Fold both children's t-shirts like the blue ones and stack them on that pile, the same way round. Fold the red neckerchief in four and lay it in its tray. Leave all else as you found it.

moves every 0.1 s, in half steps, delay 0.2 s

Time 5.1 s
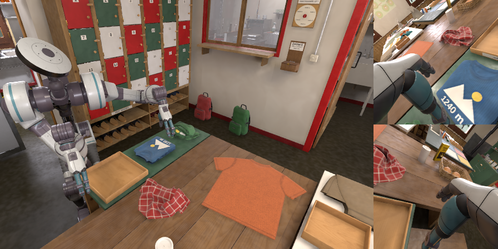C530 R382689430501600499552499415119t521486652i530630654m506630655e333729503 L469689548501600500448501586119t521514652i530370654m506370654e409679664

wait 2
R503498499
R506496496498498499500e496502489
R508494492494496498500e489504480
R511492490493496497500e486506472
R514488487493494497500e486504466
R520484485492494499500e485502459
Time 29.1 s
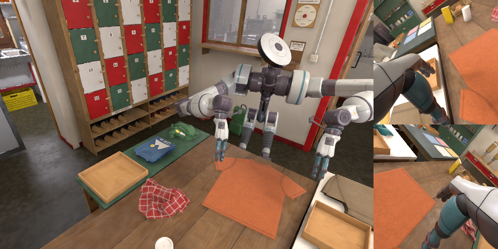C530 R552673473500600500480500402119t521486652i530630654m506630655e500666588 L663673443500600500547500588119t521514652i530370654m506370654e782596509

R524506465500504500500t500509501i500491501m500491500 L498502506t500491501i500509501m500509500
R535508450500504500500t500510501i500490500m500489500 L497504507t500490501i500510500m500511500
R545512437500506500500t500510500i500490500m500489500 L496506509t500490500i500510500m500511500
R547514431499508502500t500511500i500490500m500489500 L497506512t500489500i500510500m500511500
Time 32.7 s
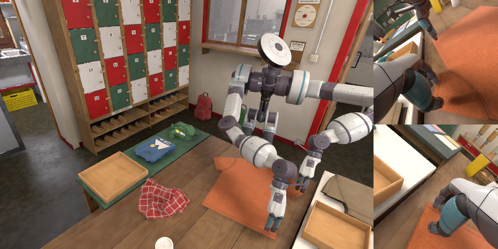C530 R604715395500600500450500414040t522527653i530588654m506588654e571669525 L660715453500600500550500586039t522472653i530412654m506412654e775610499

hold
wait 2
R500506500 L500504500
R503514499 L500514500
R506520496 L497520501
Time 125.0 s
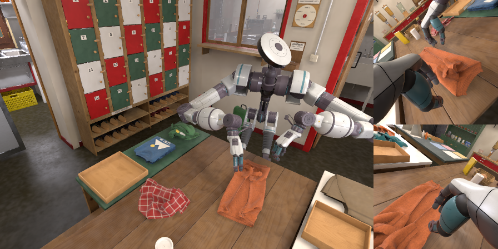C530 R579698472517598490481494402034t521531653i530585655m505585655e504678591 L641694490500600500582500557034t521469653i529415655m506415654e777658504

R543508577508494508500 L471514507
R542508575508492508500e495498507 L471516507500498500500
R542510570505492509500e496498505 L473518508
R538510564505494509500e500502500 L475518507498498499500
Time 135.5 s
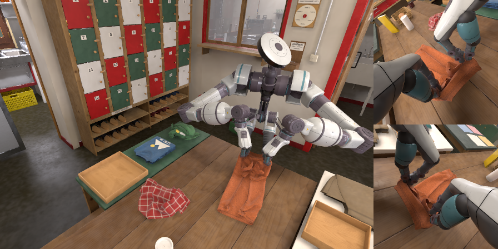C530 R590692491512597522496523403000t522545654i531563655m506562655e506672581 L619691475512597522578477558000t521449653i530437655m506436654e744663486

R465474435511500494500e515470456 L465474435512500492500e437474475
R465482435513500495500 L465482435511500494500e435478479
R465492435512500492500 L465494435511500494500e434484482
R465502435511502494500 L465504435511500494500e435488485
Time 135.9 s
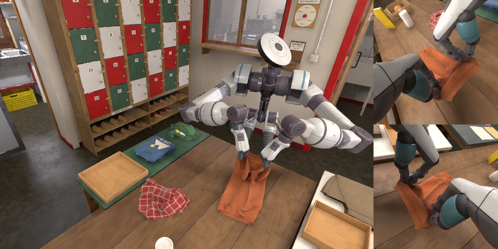C530 R584685479516594531498531405000t522545654i531563655m506562655e509667572 L613685463517594531577468555000t521449653i530437655m506436654e730658480

R465512435511502494500 L465514435511500494500
R465522435511500494500 L465522435509500493500
R465526435509500495500 L465526435509498493500
R466530437509500495500 L466528437509498495500
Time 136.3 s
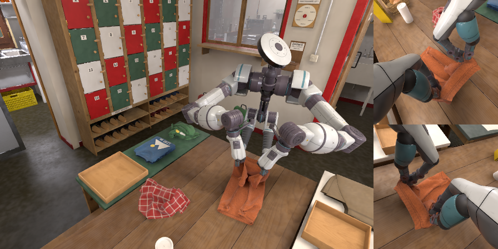C530 R576684464522589541499542409000t522545654i531563655m506562655e514664563 L605684448522589541575458551000t521449653i530437655m506436654e716655477

R467534440511500496500 L467532440509500495500
R468538443511500496500 L468538443509500495500
R470542443508500497500 L470542443507500494500
R471548446506500496500 L471548446507500494500
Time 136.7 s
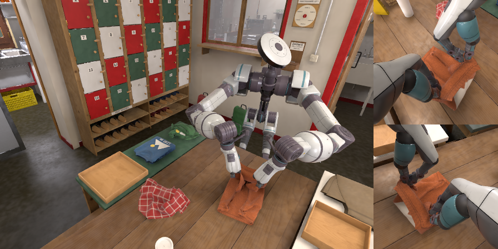C530 R569689453525584547502548412000t522545654i531563655m506562655e522662553 L598689437525584548573452548000t521449653i530437655m506436654e700654476

R474552450506500496500 L472550449506500496500
R477556453507500499500 L474556454506500496500
R479558458507500499500 L477558457504500495500
R482556466504500500500 L482556466502500496500
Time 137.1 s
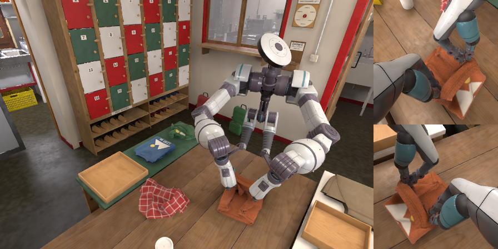C530 R562699440529579554504555417000t522545654i531563655m506562654e532661544 L592699424528579555571444544000t521449653i530437655m506436654e681652477

R485552474503500499500 L486550472501502498500
R492536483 L490538483501502498500
R496522489499500502500 L493522491
R497510497 L498510495
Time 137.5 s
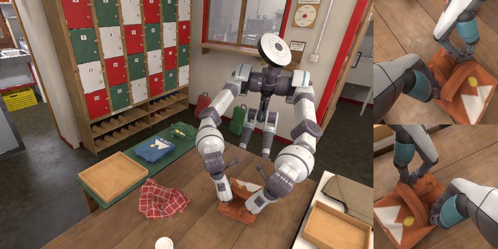C530 R559711433531575558506560420000t522545654i531563655m506562654e543659535 L588711417530576558570441541000t521449653i530437655m506436654e660649482

hold
hold
L501500498498500499500
hold
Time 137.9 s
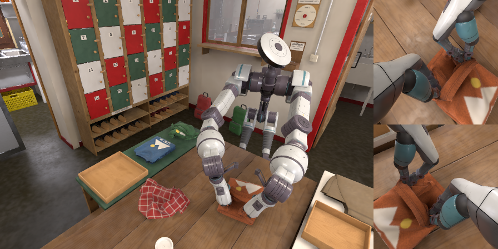C530 R558714431531575558505559420000t522545654i531563655m506561654e545659534 L587714416531575558569440540000t521449653i530437655m506436654e651646486

L500502500
hold
hold
hold
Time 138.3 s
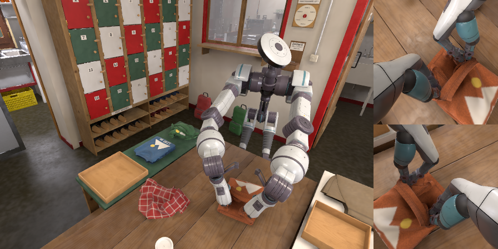C530 R558714431530576558505559420000t522545654i531563655m506561654e545659534 L587714415531576558569441541000t521449653i530437655m506436654e652647485

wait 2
R498500495497500501500 L497500497497500501500
R494498489494500504500 L493498491494500504500
R490496483489500506500e487494505 L490496483489500506500
R488496477483500508500e480496511 L490496478485500509500
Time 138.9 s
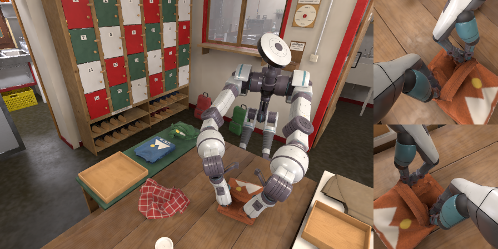C530 R558714431530577557505558419000t522545654i531563655m506561654e545659534 L587714415530577557570442542000t521449653i530437655m506436654e652647485

R488496482486500507500 L491498481486500507500
R495498487489500504500 L493498486491500507500
hold
L499500497
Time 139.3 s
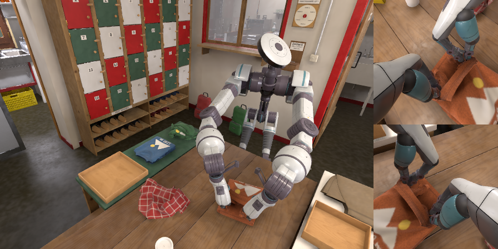C530 R556713427526582550502551414000t522545654i531563655m506562654e542658535 L585714411527582550572448546000t521449653i530437655m506436654e658649483

hold
hold
Rm500494497 Lt502481493m500506497
Rt501515495i498492497m500500498 Lt502489495i500503498m500501498
Rt500501498i499507500m499512500 Lt501504499i500492500m500490500
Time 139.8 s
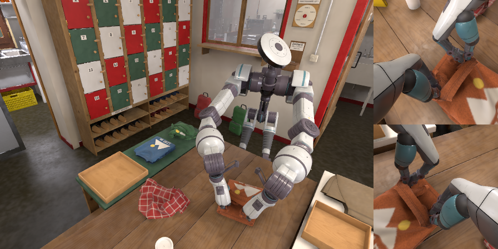C530 R555713426526584548502549413000t522545654i531563655m506562654e542658536 L584713410526584548573450547000t521449653i530437655m506436654e659649483

Rt499490499i499516500m500521501 Lt500518501i500484501m500486500
Rt500486500i500519499m500519501 Lt500521501i500484501m500484501
Ri500517499 Lt500515501i500487500m500489501
Rt500494501i500507500 Lm500494500
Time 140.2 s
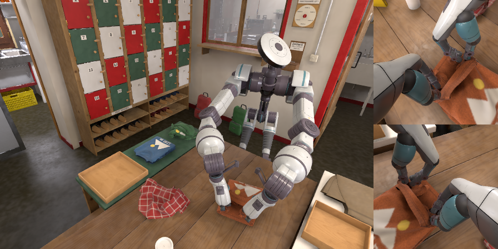C530 R555713426526584548502549413012t521542653i530573655m506576655e542658536 L584713410526584548573450547011t521457653i530427655m506425654e660649483

Rt500499500 Li500497499
hold
hold
hold
hold
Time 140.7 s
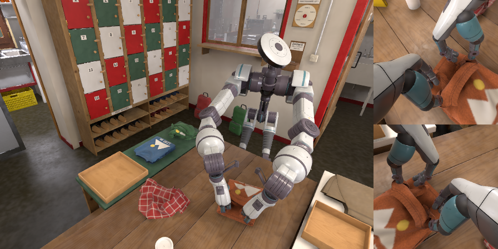C530 R555713426526584548502549413030t521533653i530583655m506583655e542658536 L584713410526584548573450547030t521467654i530417655m506417654e660649483

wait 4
L500498500498500499500
R499494497497500503500 L499492497495500502500
R497484497491500505500 L500486496491500505500e544502484
R498468499483500508500 L502470496483498508500e580508476
R501456503477500512500 L503456503477498512500
R509452515472500514500 L510452517473500517500
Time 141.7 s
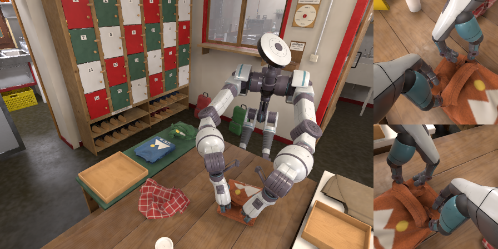C530 R555712425525585547501548412030t521533653i530583655m506583655e540658537 L584712410525585546573452548030t521467654i530417655m506417654e664650481

R516456529472500514500 L515454530473500517500
R515470530480500511500 L517466531479500513500
R512480523486500507500 L511480524488500508500
R508494512 L505494513496500505500
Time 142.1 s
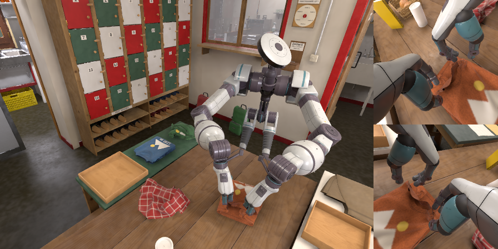C530 R556703427515595529497530405030t521533653i530583655m506583655e527662548 L585703412516595528577470556030t521467654i530417655m506417654e688654476

hold
hold
hold
hold
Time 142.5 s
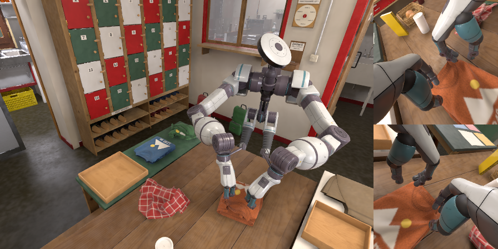C530 R558701430512597523496523403030t521533653i530583655m506583655e523663553 L586700415512597522578477558030t521467654i530417655m506417654e697656476

hold
hold
hold
R499502497497500501500t500497500i500502500m500502500 L501502498497500501500t500502500i500498500m500498500
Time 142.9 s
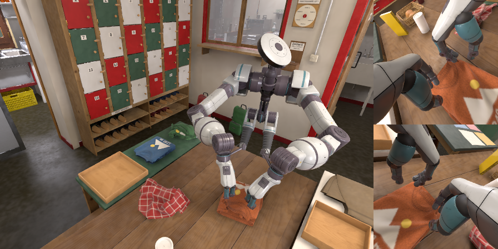C530 R558700430512597523497524403030t521533653i530583655m506583655e523663552 L586700415512597523578477558030t521467654i530417655m506417654e697656476

R499504497494500504500t500494500i500506500m500506500 L500504496492500503500t500506500i500494500m500494500
R498510495489500506500t500491500i500508500m500508500 L499510493489500506500t500508500i500492500m500492500
R496514489483500508500 L495516491483500508500
R494520489478500510500t500496500 L496522489480498511500
R496526489476500511500 L497524492477500514500e541520505
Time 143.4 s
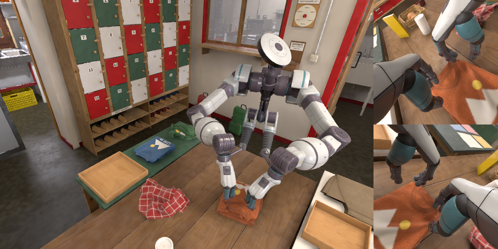C530 R557701429510598519496519402040t521528653i530588655m506589655e522664554 L586701414510598518579481559040t521472654i530412655m506412654e699657476

R500528496477500512500 L498528495477500514500e543524507
R501526498480500511500 L501528498480500511500
R500530500486500507500e489514521 L499530502488500508500
R500532500e497512512 L500532500
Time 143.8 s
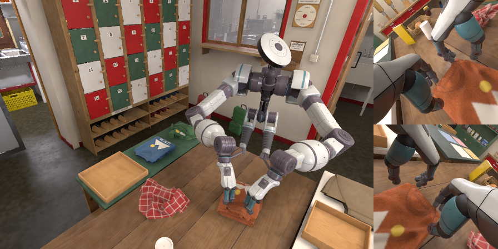C530 R556706427502600503495503400047t521524653i530591655m506592655e520669559 L585706412502600502579497561046t521475653i530409655m506409654e706661478

R500530500 L500530500
R500528500 L500528500
R500518500 L500520500
R501510503 L500510500
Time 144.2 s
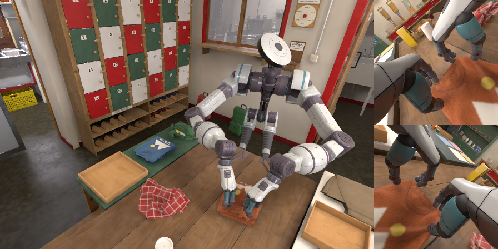C530 R556712426498600497495497400047t521524653i530591655m506592655e519672562 L585712411498600497579503561046t521475653i530409655m506409654e709666479

R499504502
R500502500
hold
hold
